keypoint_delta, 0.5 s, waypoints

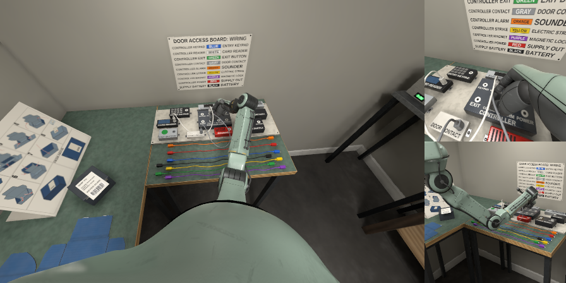R 1 644 657, -54 84 -8, -9 4 100, 0, tips 19 44 149, 23 70 151, 8 54 76, -14 52 67. Base. Head 14 53. Camera 1568, 0 80 60, 100 0 0

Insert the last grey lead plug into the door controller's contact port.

R497514500501500500501500500t504531487i504470486m500499500r500500500 B500500500 E499500
